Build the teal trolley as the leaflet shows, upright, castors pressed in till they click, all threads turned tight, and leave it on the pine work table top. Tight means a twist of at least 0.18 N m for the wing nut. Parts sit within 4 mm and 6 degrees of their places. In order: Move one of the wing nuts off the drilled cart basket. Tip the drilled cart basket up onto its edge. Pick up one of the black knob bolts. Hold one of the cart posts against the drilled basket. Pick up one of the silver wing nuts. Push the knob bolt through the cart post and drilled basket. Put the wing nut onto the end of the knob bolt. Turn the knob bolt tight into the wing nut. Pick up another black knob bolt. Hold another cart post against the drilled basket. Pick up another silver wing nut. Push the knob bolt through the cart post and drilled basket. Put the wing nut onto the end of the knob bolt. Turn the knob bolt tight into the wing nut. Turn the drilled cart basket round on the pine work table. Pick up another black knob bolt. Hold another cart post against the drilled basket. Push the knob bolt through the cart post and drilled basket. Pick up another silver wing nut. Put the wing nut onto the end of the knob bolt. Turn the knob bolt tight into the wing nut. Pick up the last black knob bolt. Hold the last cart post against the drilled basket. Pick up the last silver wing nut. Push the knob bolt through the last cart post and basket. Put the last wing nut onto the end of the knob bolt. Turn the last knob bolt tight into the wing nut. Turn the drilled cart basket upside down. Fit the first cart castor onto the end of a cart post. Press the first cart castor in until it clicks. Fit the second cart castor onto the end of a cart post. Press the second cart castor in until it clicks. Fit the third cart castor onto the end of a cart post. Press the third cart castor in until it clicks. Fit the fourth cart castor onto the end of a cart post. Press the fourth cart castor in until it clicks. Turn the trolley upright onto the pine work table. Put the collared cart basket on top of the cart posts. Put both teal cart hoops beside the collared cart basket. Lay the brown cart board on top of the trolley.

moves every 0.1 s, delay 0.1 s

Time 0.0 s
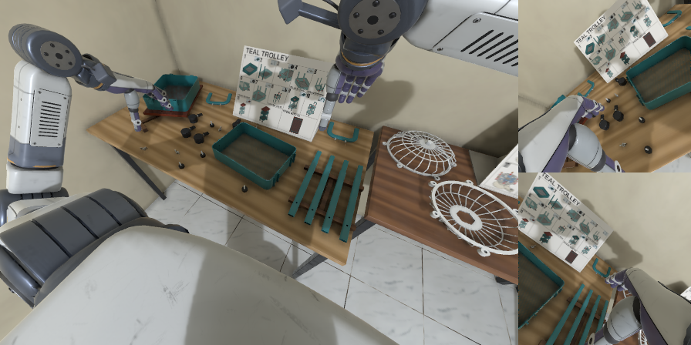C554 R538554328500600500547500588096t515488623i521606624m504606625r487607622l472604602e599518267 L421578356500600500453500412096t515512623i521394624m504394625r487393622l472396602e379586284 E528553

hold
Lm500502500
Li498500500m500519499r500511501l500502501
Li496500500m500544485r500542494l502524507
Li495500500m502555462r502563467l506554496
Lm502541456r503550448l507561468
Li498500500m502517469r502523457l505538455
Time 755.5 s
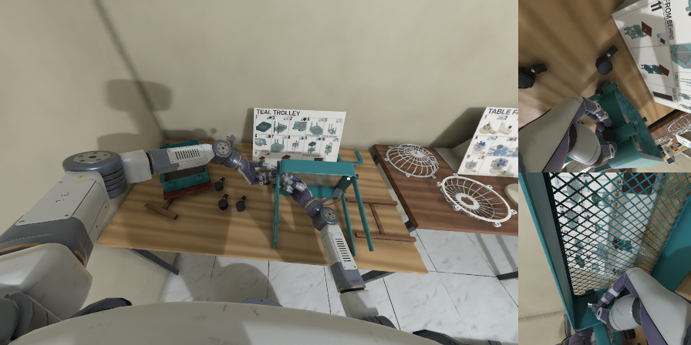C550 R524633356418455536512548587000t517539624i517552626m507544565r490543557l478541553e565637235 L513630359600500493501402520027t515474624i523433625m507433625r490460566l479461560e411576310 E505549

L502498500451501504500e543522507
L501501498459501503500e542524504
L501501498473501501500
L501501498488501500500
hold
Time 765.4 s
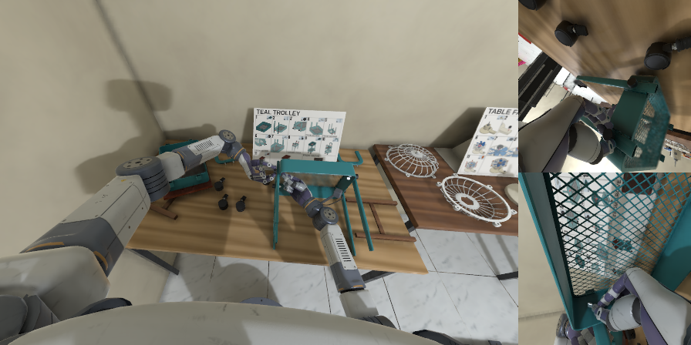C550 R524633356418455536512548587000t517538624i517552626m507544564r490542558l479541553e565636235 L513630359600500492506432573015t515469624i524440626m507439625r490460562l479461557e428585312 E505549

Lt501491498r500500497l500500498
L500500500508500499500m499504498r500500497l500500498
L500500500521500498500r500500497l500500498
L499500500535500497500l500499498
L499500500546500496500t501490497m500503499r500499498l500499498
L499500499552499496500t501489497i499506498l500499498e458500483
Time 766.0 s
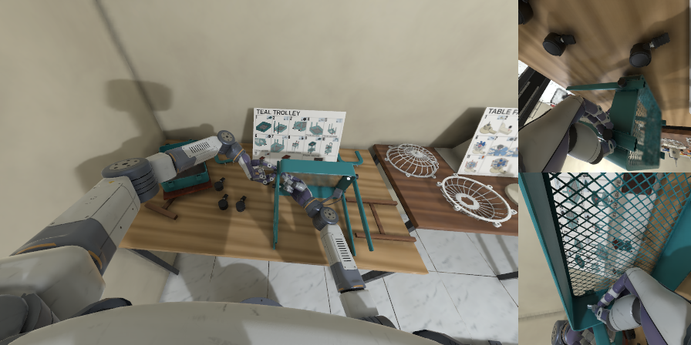C550 R524633356418455536512548587000t516538624i516552626m507544565r490542558l479541553e565636235 L513630359600500492504413550015t515469625i524440625m506439624r491460558l479460553e419584310 E505549

L499500499553499496500t500488496i498507498m500504499
L499500500553500496500r499499499l500499499
L499501500553500495500e478512481
Ri502491497 L499500500548499495500t500489497r499499499
Ri501492497m500500499 L499500499542499496500
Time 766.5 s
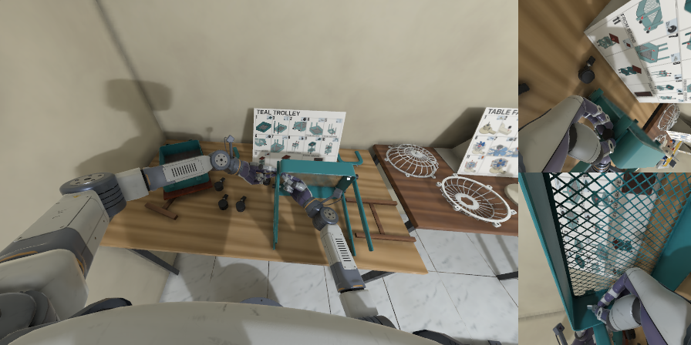C550 R524633356418455536512548587000t516539624i516552626m507544565r490542558l479541553e565636235 L513630359600500491496411456014t516468624i524440626m506439625r490459557l478459551e402588300 E505549

L500500500537500497500
L501500500533500497500r500498499
L501500500530499497500
Rt502507498i502491497 L501500500528499497500
Rt502509498i502489496r499500499l500501499 L501500500528499497500
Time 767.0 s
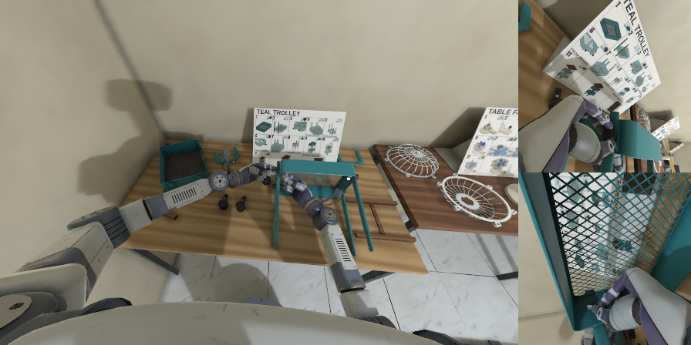C550 R524633356418455536512548587000t516539624i516552626m507544564r490542558l479541553e565636235 L513630358600500491492460409014t515469624i523440626m506439625r490457556l478459551e403608285 E505549

Rt502510497i502487495m500501499 L501500500529500497500
Rt501506499i501491497r500501498 L500500500530500497500
Rt501505498r500500499 L500501499531499496500
Rm500500501r500500501 L500501499532499496500t499489497
L499501500533499497500
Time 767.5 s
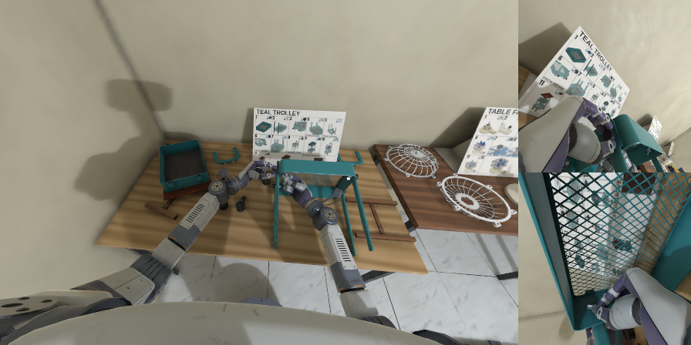C550 R524633356418455536512548587000t516539625i516553626m507545564r490543556l478542552e565636235 L513630359600500492492513401014t515469624i524440626m506439625r490457556l478459551e430631264 E505549

L500500500527500498500
L500500500513500499500
hold
L499500500
hold
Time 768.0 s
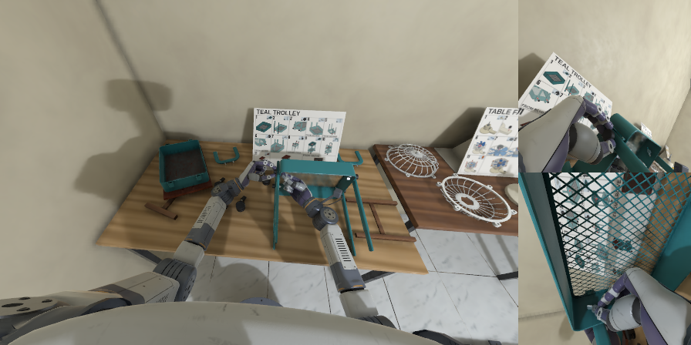C550 R524633356418455536512548587000t516539624i517552626m507545565r490543558l478542552e565636235 L513630358600500492493548412014t515469624i524440626m506439625r490457556l478459551e443632265 E505549

hold
Lt499491497i499505498
Lt500497499i500502499m500501499
L500500500t500501500i500499500m500499500
Lt500503500i500497500m500497500
Lt500505500i500495500m500495500
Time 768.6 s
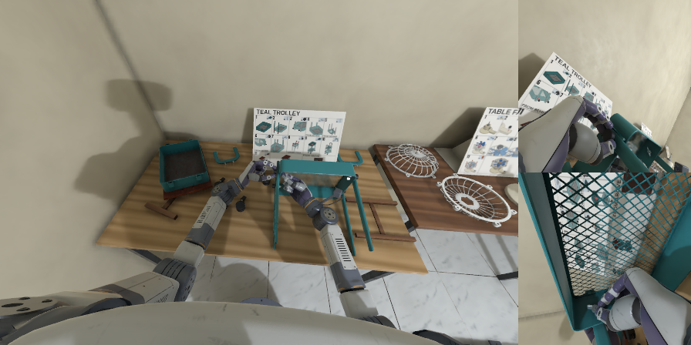C550 R524633356418455536512548587000t516539624i517552626m507545565r490543558l478542552e565636235 L513630358600500492493547412018t515471624i524438626m506438625r490457556l478459551e443632265 E505549

Lt500505500i500493500m500494500r500501502l500501503
Lt500502500i500495500m500496500r500502506
Li500498500r500502504l501503504
L500500500499500500500m501500500r500503504l501501504
L500500500488500501500r500502504
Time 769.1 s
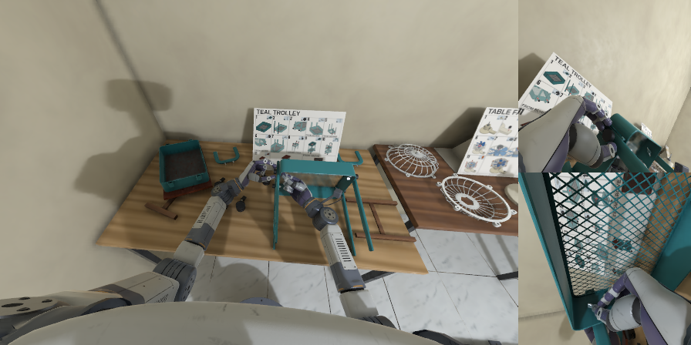C550 R524633356418455536512548587000t516538624i517552626m507545565r490543558l478542552e565637235 L513630358600500492493547412027t515474624i524432626m506432625r490459560l478461555e443632265 E505549

L500500500476500502500l500499503
L500499500470500502500l500500502e453494503
L500499500468500503500r500500502
L501500500467500503500l501500501e439473528
L501500500469500502500r500499501l501500501
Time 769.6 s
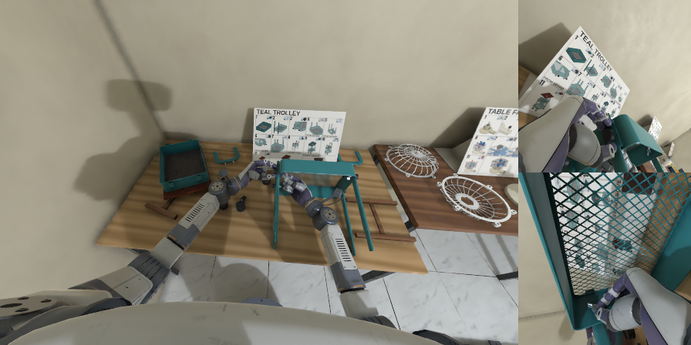C550 R524633356418455536512548587000t516538624i517552626m507545565r490543558l478542552e565636235 L513629359600500492492495400027t514474624i524433625m507433625r490461565l478461559e419626270 E505549

L501500499473500502500r500499501
L501500499474501502500
L501501499474501502500
L501502500472501503500
L500502500469501503500
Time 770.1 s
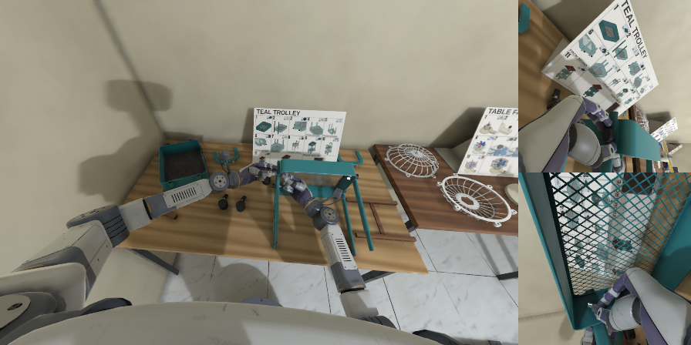C550 R524633356418455536512548587000t517538624i517552626m507545565r490543558l478542552e565636235 L513629358600499492493452413027t515474624i524433625m507433625r490460566l479461560e402604288 E505549

L499502500467500504500
L499501500464500504500
L500501500457501504500
L501501499449501504500
L501499500447501505500
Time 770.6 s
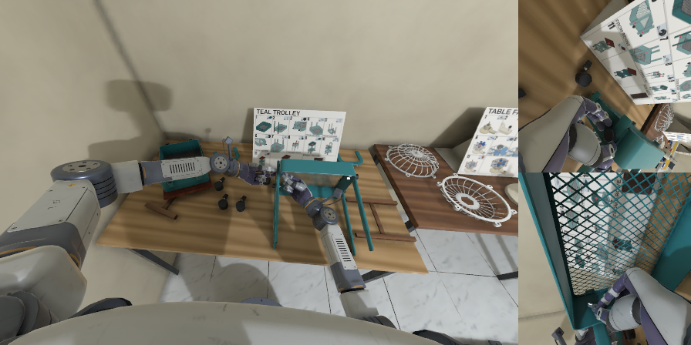C550 R524633356418455536512548587000t517538624i517552626m507545565r490543558l478542552e565637235 L513630359600499493497406465027t515474624i524433626m507433625r490460566l479461560e402579304 E505549

L502499500446501505500
L502499500447501504500
L502499499450501503500e543518510
L502499499457501502500e542524504
L501501498468501502500e536521501
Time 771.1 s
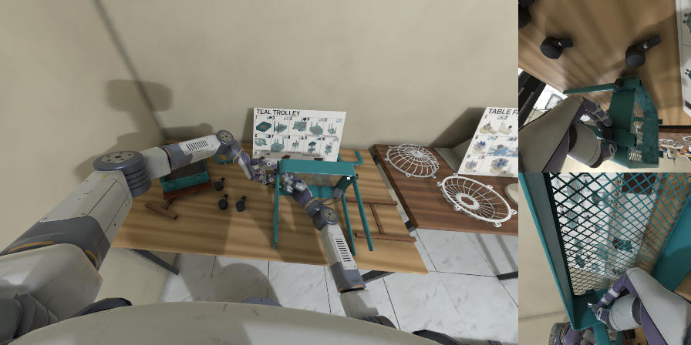C550 R524633356418455536512548587000t517538624i517552626m507545565r490543558l478542552e565636235 L513629359600501493505422563027t515474624i524433626m507433625r490460566l479461560e423582312 E505549

L501500498483501501500
L501501498
L500500499500500499500
hold
hold
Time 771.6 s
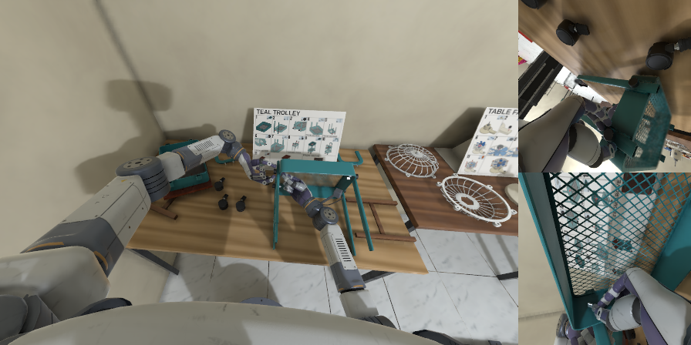C550 R524633356418455536512548587000t517538624i517552626m507545565r490543558l478542552e565637235 L513629358600500492506433574027t515474624i524433626m507433625r490460566l479461560e428585312 E505549

L501500500
Lt500495500i500506500m500505500
L501501500
Li500506500m500505500
Lt500496500i500506500m500505500
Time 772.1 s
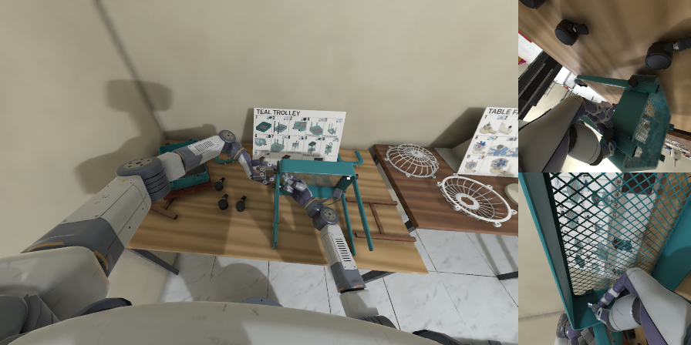C550 R524633356418455536512548587000t517538624i517552626m507545565r490543558l478542552e565636235 L513630358600500492506433574019t515471624i524438626m507437625r490460566l479461560e428585312 E505549

Lt500501500i500501500m500505500
Lm500505500
Lt501495499i499504499m500501499
Lt501489497i499507498m499502498r500499498l500500498
Li499506498r500500497
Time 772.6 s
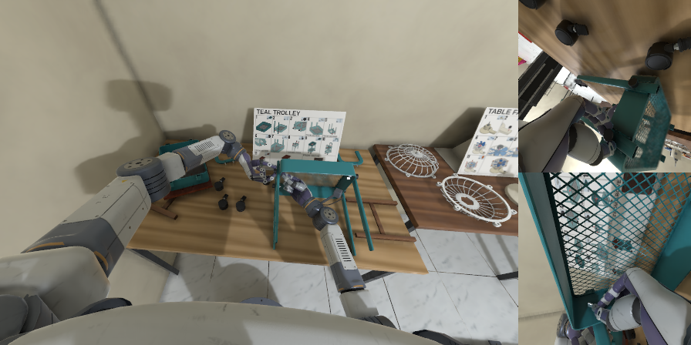C550 R524633356418455536512548587000t517538624i517552626m507545565r490543558l478542552e565636235 L513630358600500492506433574016t515471625i524440626m507440625r490460566l479461559e429585312 E505549

L500500501r500500497l501500497
Lm500503499r500500497
Li499506498r500500497l501500498
L499500500504500500500r500500497l500500498
L499500500516500499500i499507498r500500497l500500498
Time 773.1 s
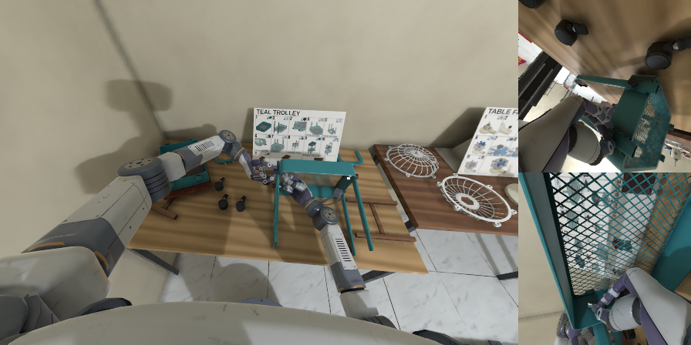C550 R524633356418455536512548587000t517538624i517552626m507545565r490543558l478542552e565636235 L513630358600500492506431572015t514469624i524440626m506440625r490460561l479460555e428585312 E505549

L500500500529500497500t501491498l500500498
L499500500542500496500t501490498r500499497l500499498
Rt501507498l500499501 L499500500550499496500m500503499l500499498
Rt502507498 L499500500553499496500t501489497i498508498m500504498l500499498e461501482
Rt502508498 L499500500553500496500r499499499
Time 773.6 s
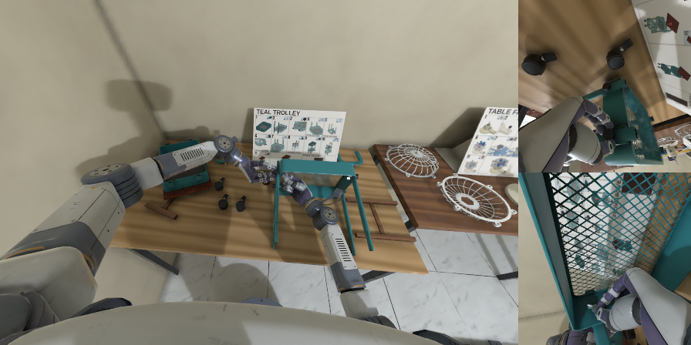C550 R524633356418455536512548587000t516539624i517552626m507545565r490543558l478541553e565636235 L513630359600500492500400502014t515469624i524440626m506440625r490459557l479459552e408585305 E505549

Rm500500499r500500499l501501499 L499500500553500496500t501489497l500499499
Rt501506498i501492497 L499500500551499495500r500499499
Rm500499500l501500500 L500500500545499496500t500489497r500498499e489516483
L500500500538499497500
Rr500500501 L501498500535500496500
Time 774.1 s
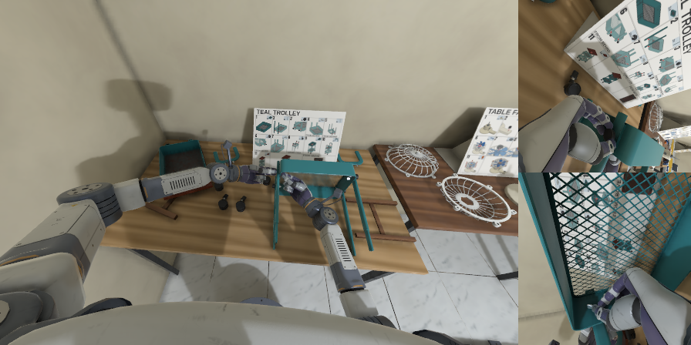C550 R524633356418455536512548587000t516539624i516552626m507544564r490542557l479541552e565637235 L513630358600500492494430429015t515469624i523439626m506440625r490457556l478458551e400591297 E505549

L502499499531500497500
L502499499528500497500
L502499500528500497500
Rt502508498i502490497r500500499 L501500499528500497500
Rt502509497i502488496m500501499l500500499 L501500499529500497500
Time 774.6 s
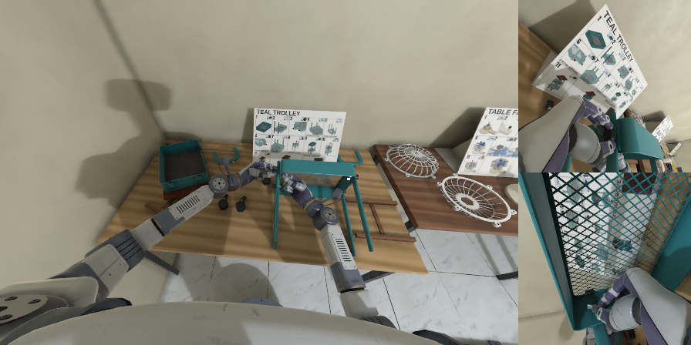C550 R524633356418455536512548587000t516539624i516553626m507544564r490542558l479541552e565636235 L513630359600501492492480402014t515470624i524440626m506440625r490457556l478458551e410618277 E505549

Rt501506499i501492497 L500500499531500496500
Ri501492497 L500500499532500496500
Rm500500501l500500501 L500500499532500496500
Rt502506498 L500500500531500497500
L500500500520500498500
